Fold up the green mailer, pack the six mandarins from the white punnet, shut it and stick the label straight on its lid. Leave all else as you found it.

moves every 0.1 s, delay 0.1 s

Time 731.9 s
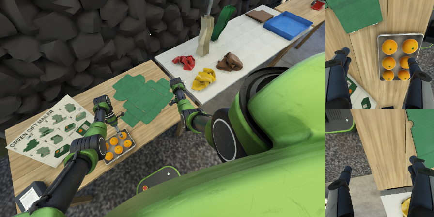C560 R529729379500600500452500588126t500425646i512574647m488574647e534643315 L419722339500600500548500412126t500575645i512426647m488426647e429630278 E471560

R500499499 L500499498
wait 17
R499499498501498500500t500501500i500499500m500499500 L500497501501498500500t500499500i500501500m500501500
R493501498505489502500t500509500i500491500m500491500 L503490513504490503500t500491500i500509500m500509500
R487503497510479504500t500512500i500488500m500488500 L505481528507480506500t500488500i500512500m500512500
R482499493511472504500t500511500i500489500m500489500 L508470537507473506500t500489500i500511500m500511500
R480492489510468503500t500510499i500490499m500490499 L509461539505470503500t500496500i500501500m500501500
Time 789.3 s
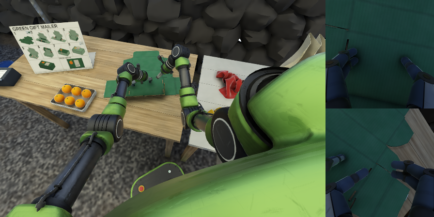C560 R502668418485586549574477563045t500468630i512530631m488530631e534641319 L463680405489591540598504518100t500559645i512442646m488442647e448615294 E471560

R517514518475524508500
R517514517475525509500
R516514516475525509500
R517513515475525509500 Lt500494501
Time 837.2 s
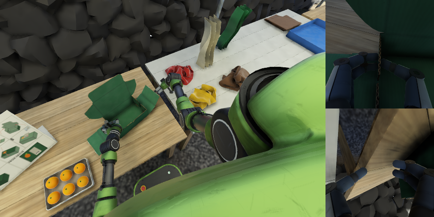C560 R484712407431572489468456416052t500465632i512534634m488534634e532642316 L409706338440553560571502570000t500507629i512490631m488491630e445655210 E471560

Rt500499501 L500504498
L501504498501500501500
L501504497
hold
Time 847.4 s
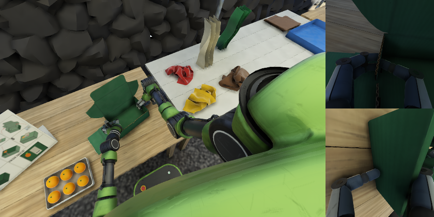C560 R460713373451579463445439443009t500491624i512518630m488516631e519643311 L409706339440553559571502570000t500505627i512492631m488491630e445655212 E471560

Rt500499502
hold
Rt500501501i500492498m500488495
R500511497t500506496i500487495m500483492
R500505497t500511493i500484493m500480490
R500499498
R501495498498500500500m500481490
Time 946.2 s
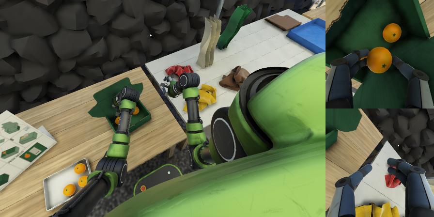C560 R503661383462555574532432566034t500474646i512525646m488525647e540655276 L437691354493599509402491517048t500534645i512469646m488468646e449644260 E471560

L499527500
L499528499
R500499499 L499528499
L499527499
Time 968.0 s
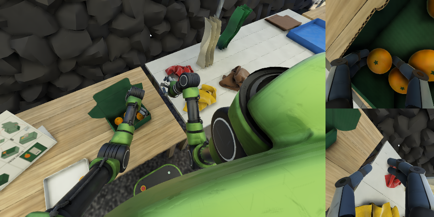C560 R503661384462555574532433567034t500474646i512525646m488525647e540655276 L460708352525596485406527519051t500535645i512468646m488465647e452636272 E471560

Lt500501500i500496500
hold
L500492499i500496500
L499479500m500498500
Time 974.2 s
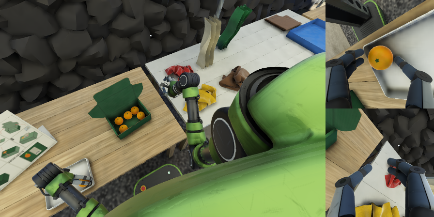C560 R503661384462555574532433567034t500474646i512525646m488525647e540655277 L391708254540592492408540503059t500537645i512461646m488460647e455654209 E471560

Lt500490500i500503500m500508500
Lt500498499m500502499
Lt500495499i500505499m500504499
Lt500493497i500508498m500508498
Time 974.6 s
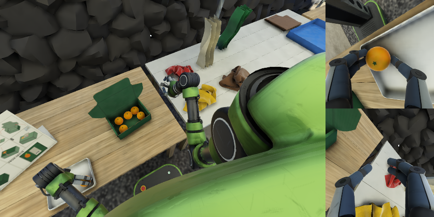C560 R503661384462555574532433567034t500474646i512525646m488525647e540655277 L391708254541591492409541503049t500531646i512464647m488464647e455654209 E471560

hold
Lt500491499i500509499m500510499
L500499499t500491499m500509499
L499487499
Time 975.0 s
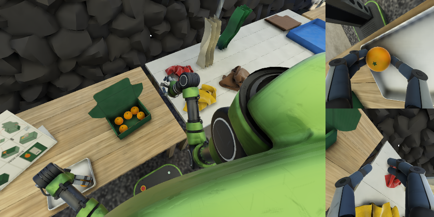C560 R503661384462555574532433567034t500474646i512525646m488525647e540655277 L391709254541591492409542503047t500530645i512466646m488466646e455654209 E471560

L498473500
L497461501
L498457503
L507465517502501501500
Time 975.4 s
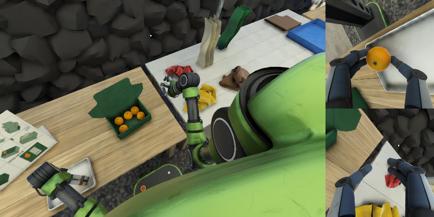C560 R503661384462555574532432567034t500474646i512525646m488525647e541655277 L391701254541591492409542503047t500531645i512466646m488466647e455654210 E471560

L520476535503502501500
L530485550504502501500
L535488557503503502500
L536489559503503503500
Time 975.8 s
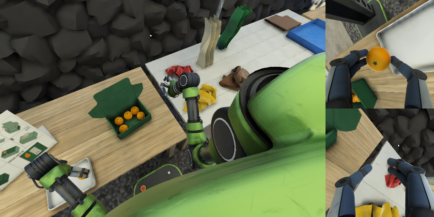C560 R503661384463555574532432567034t500474646i512525646m488525647e540655277 L397691267539592494409540507047t500531645i512466647m488466647e450655211 E471560

L537489560502504503500
L538488560503502503500
L539488559504501502500
L539488559504501503500
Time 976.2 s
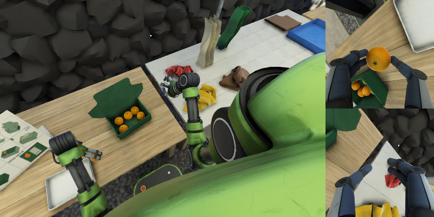C560 R503661384463555574532432567034t500474646i512525646m488525647e540655277 L409687286536593494407536511047t500531645i512467647m488466647e445655215 E471560

L538489559504501503500
L537491561503500504500
L536495561503499504500
L537501560501498504500
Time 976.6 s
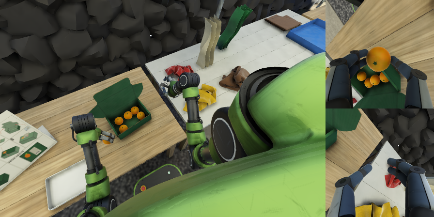C560 R503661384463555574532432567034t500474646i512525646m488525647e540655276 L424683310531595498406531513047t500530645i512467647m488466647e441654232 E471560

L539505558500498503500
L541508556499496503500
L542509554499495504500
L535513542499495503500
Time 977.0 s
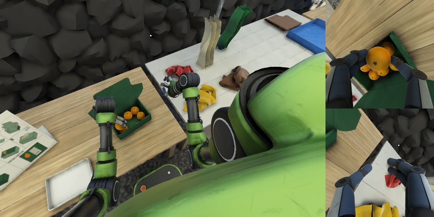C560 R503661384463556574532433567034t500474646i512525646m488525647e540655276 L436685329527596498404527511047t500530645i512467647m488466647e443651245 E471560

L524519527500497503500
L512525512
L505528503
L501528499
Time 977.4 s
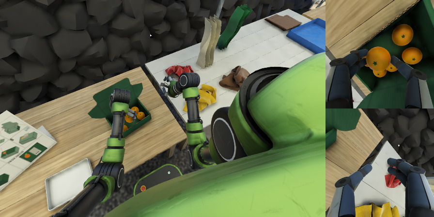C560 R503661383462556574532433567034t500474646i512525646m488525647e540655276 L446693341523597498403523506047t500530645i512467647m488466647e446646255 E471560

L501529498
L501529498
L502528498
L501520498
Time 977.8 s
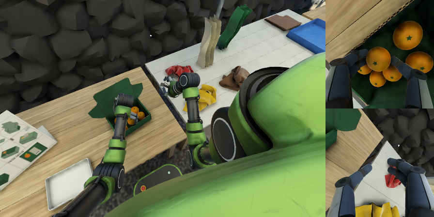C560 R503661384462555574532433567034t500474646i512525646m488525647e540655276 L447702341523597498403523506047t500530645i512467647m488466647e447647255 E471560

L500510499
hold
L500500499
hold
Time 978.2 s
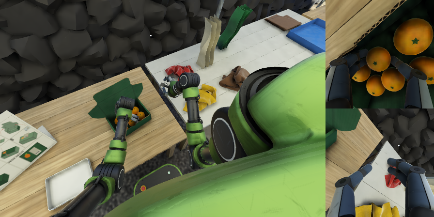C560 R503661384462555574532433567034t500474646i512525646m488525647e540655276 L447708341523597498403523506047t500531645i512467647m488466647e446647255 E471560

Lt500492498i500506499m500506499
Lt500497500i500503500m500503500
Lt500501500i500499500m500499500
Lt500502500i500498500m500498500
L500499498t500503500i500497500m500497500
Li500496500m500497500
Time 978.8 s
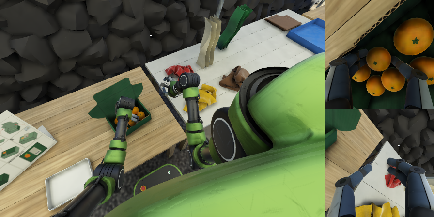C560 R503661384462555574532433567034t500474646i512525646m488525647e540655276 L447708341523597498403523506051t500533645i512466647m488464647e447647255 E471560

Lt500502500
Li500496500m500501500
L500498499i500495500m500501500
L499488499
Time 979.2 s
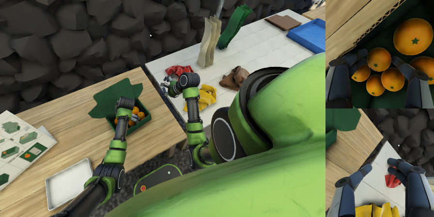C560 R503661384462555574532433567034t500474646i512525646m488525647e540655276 L447708341523597498403523506054t500535645i512465647m488463647e447647254 E471560

L499475499i500495500
L498466499
L498462499
L497462499t500502500i500499500
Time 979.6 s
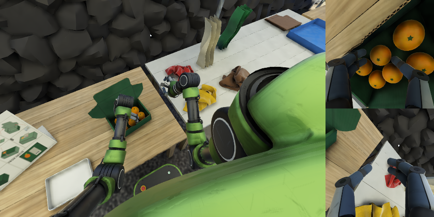C560 R503661384462555574532433567034t500474646i512525646m488525647e540655276 L446700341523597499403523506056t500535645i512461647m488463647e446647255 E471560

L497462499i500503500
L498473499
L499485499
hold
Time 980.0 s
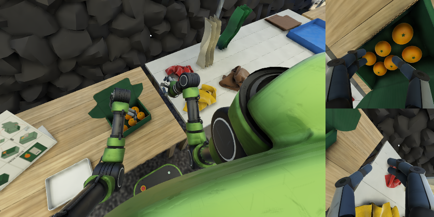C560 R503661384462555574532433567034t500474646i512525646m488525647e540655276 L446688341523597499403523506057t500537645i512462647m488463647e446646256 E471560

hold
hold
R486507503496495505500 L500499502503492491500t500498500i500503500m500503500
R471516508492490511500 L500498506506483483500t500489500i500511500m500511500
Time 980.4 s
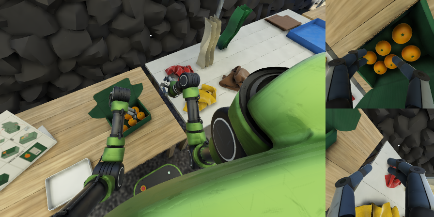C560 R503661384462555574532433567034t500474646i512525646m488525647e540655276 L446687341523597498403523506057t500537645i512463647m488463647e446646256 E471560

R460521513490486515500 L500497507508478476500t500488500i500512500m500512500
R458522514489485516500 L501496507507476475500t500488500i500512500m500512500
R458521513488485516500 L501495506506476475500t500495500i500505500m500504500
R458520511487484516500 L502495505504476475500t500492498i500507498m500507498
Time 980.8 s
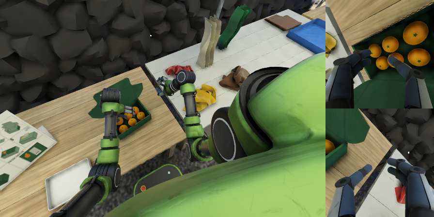C560 R489669388441555559530448580034t500474646i512525646m488525647e539653289 L447686344547587516415550484032t500525645i512475647m488475647e441647253 E471560

R459518510487483515500 L501494504503475475500t500497500i500504500m500504500
R461516509487483514500 L500494503501475475500t500493498i500506498m500506498
R466513507486482512500 L499493502499475475500t500483494i500514496m500513496
R472509505486482509500 L499493502497475475500t500498500i500502500m500502500
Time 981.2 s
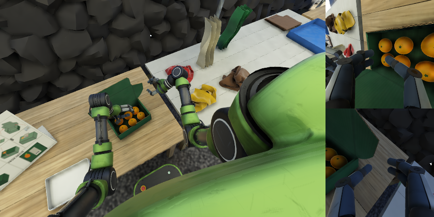C560 R474676392421551536521467592034t500474646i512525646m488525647e535648305 L448684347563569536442573463021t500519644i512481646m488481646e438649249 E471560

R482505502490486505500 L499492502495475476500t500490497i500508498m500508498
R492501500495493502500 L499493501494475476500t500509504i500495503m500495503
L498492500493475477500i500496502
L497492499492475478500
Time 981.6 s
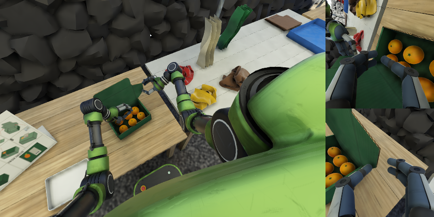C560 R468678392414548518508478597034t500474646i512525646m488525647e533643314 L448681348567551553481582446011t500513643i512486645m488485645e437650244 E471560

R500499498 L496491499490475478500
L495491499489476477500
L494491500488477476500
L494491499487478476500
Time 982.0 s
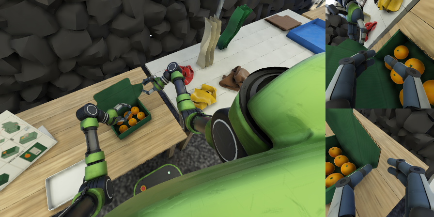C560 R468678392414548518508478597034t500474646i512525646m488525647e533643314 L446678349561541568521574436020t500519645i512482647m488482647e436651241 E471560

L494490499486478476500
L494490499486479476500
L493490498486479476500
L491490497486480475500
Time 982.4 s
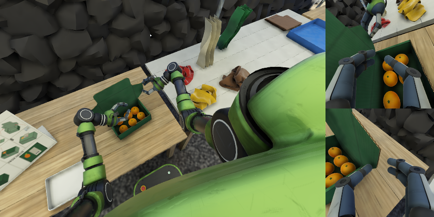C560 R468678392414548518508478597034t500474646i512525646m488525647e533643314 L444675349554537576554554435020t500519645i512482647m488482647e436652238 E471560

L491490496485481475500
L490491495485481474500
L491492495484482474500
L491492496484483474500
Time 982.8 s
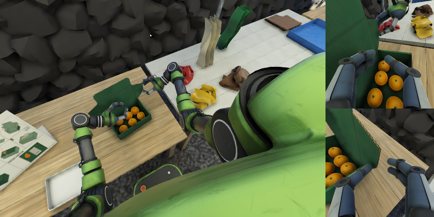C560 R468678392414548518508478597034t500474646i512525646m488525647e533643314 L440671348545537582583516447020t500519645i512482647m488482647e437653233 E471560

L491491497484484474500
L491491497484485473500
L490491496484485472500
L489491495484486472500
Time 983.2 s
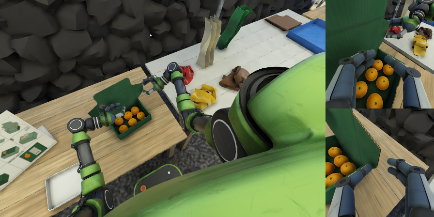C560 R468678392414548518508478597034t500474646i512525646m488525647e533643314 L437669348541540582591483463020t500519645i512482647m488482647e437654231 E471560

L489491495483486472500
L488490495483487472500
L489491495483488472500
L488491494484488472500
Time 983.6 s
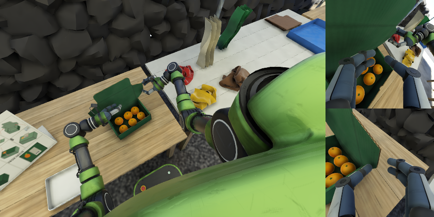C560 R468678392414548518508478597034t500474646i512525646m488525647e533643314 L432665346542543580581442489020t500519645i512482647m488482647e438654228 E471560

L488491493485488471500
L488491492486488471500
L487491492486489470500
L486491492486490470500
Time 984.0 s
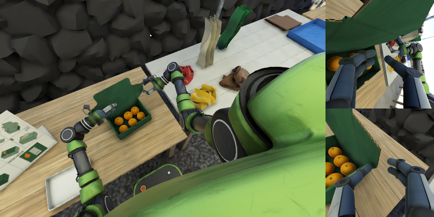C560 R468678392414548518508478597034t500474646i512525646m488525647e533643314 L429663344545543578559420510020t500519645i512482647m488482647e439654225 E471560

L486492492486491469500
L486492491486491469500
L486492491487491469500
L487492491488491469500
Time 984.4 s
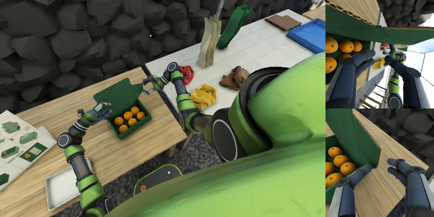C560 R468678392414548518508478597034t500474646i512525646m488525647e533643314 L423659341553538576518407534020t500519645i512482647m488482647e441655222 E471560

L486493491488491468500
L486493491489492468500
L485493492490491468500
L485492492491491467500
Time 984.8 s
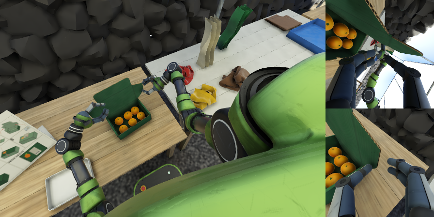C560 R468678392414548518508478597034t500474646i512525646m488525647e533643315 L419657339557529577482413546020t500519645i512482647m488482647e442655219 E471560

L485492492492491467500
L485491492493491467500
L485491496494492467500
L485491503494492466500
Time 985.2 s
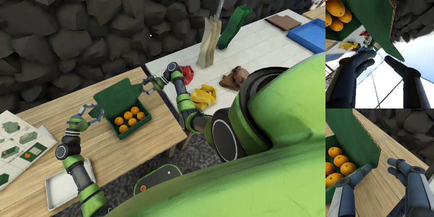C560 R468678392414548518508478597034t500474646i512525646m488525647e533643315 L412654336557511581441437550020t500519645i512482647m488482647e446655215 E471560

L486491513494492466500
L488492519495492468500
L493494515497494479500
L497497507498497490500
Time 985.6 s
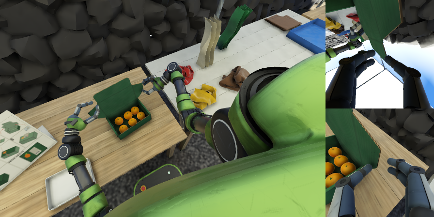C560 R468678393414548518508478597034t500474646i512525646m488525647e533643315 L408651340551497586419466547020t500519645i512482647m488482647e445655215 E471560

hold
hold
hold
hold
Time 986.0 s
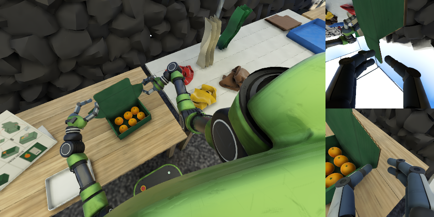C560 R468678393414548518508478597034t500474646i512525646m488525647e533643315 L407650342549494587415475546020t500519645i512482647m488482647e445655215 E471560

hold
L507499506500500499500
L513499514
L517498519500501500500
L517498518501502503500
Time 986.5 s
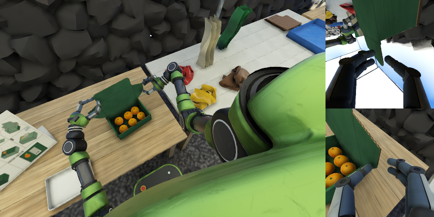C560 R468678393414548518508478597034t500474646i512525646m488525647e533643315 L410650346549493587415475546020t500519645i512482647m488482647e445655216 E471560

L513496512504503514500
L509495506507505526500
L505493498511507538500
L503495492515508546500
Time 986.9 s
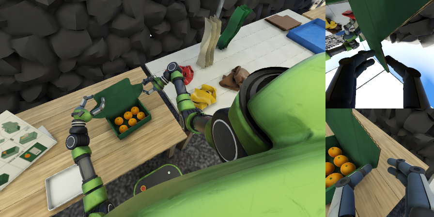C560 R468678392414548518508478597034t500474646i512525646m488525647e533643314 L414649350554501584428450548020t500519645i512482647m488482647e442655220 E471560

L503498487519509550500
L504501485522510550500
L506505484524510549500
L506508485526510549500
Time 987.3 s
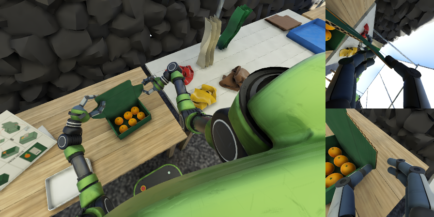C560 R468678392414548518508478597034t500474646i512525646m488525647e533643314 L416649346558515580470412538023t500521646i512480647m488482647e439655223 E471560

L505512486527510548500
L504515488528511548500t500496499i500504499
L503519490529512547500
L502521493528512548500t500494498m500501499
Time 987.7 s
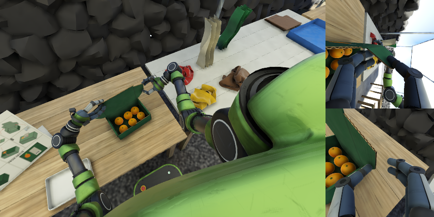C560 R468678393414548518508478597035t500474646i512525646m488525647e533643315 L418653341557522579529404505027t500525647i512479648m488482647e435654228 E471560

L500523496527511548500t500490497i500506498m500505499
L498525498525508549500t500486495i500507497m500508497
L497529500521503549500t500482494i500510496m500510497
L496530500517498545500t500485495i500507498m500507498
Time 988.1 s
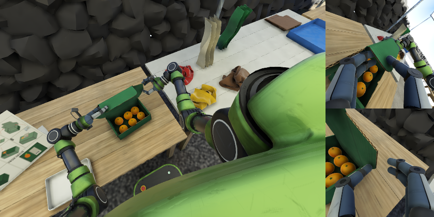C560 R468678392414548518508478597035t500474646i512525646m488525647e533643314 L418662340549528582580448470015t500520645i512487645m488488644e431653233 E471560

L497523500510496531500t500490497i500503499m500503499
Lt500497500i500500501m500499501
Lt500501501i500498501m500497502
Lt500502501i500497501m500496502
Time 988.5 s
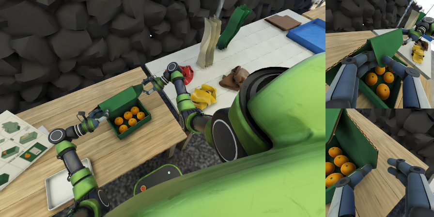C560 R467678393414548518508478597035t500474646i512525646m488525647e533643315 L417667341539532587591474469007t500514644i512489645m488491644e433653231 E471560

Lt500503501m500496501
Li500497501
L500499499498500497500i500497501m500497501
L501493498494500487500t500503501i500495501m500495501
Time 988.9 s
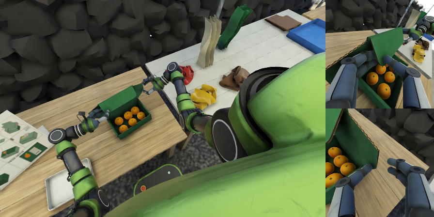C560 R468678393414548518508478597035t500474646i512525646m488525647e533643315 L417667340539532586591473469014t500518645i512486646m488487646e433653230 E471560

L502487498490500477500t500506501i500491501m500491501
L503484499487499470500t500508501i500490501m500490501
L502483500485499468500t500507500i500492500m500492500
L501483502485498467500t500506500i500496500
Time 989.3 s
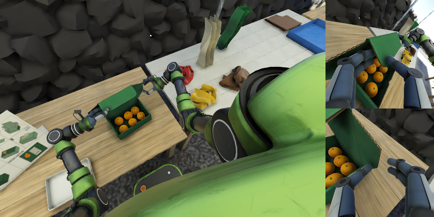C560 R468678393414548518508478597035t500474646i512525646m488525647e533643315 L418663340547530583580447474029t500524645i512478647m488478647e432653231 E471560

L500484503485497468500
L499485504485496468500
L497486502486496470500
L492487495488496475500t500499500
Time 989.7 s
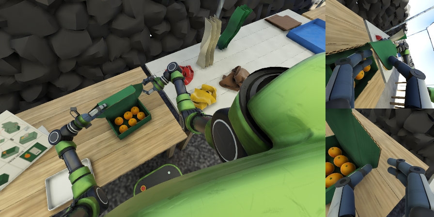C560 R468678392414548518508478597035t500474646i512525646m488525647e533643314 L418657341556525579553416489036t500528645i512475647m488475646e432653232 E471560

L485490487491497483500t500498500
L477493477496498494500
L473498470499498505500
L472504466501498517500
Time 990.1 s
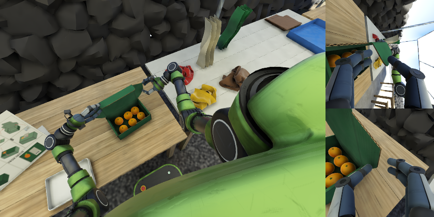C560 R468678392414548518508478597035t500474646i512525646m488525647e533643314 L410654335557524579539408500034t500527645i512475647m488475646e432653229 E471560

L474510467502497527500
L476513474503498533500
L479515482503500535500
L481517493503501535500
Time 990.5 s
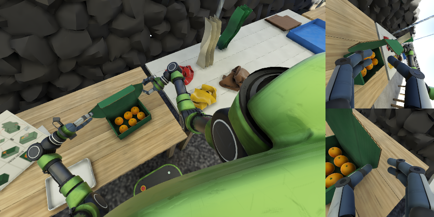C560 R468678393414548518508478597035t500474646i512525646m488525647e533643315 L401659325543539581569428498034t500526645i512475647m488475646e432654226 E471560

L483519501502502535500
L487520507502503535500
R501499499 L491521510502504535500
R502499498501500501500 L494522513502507534500
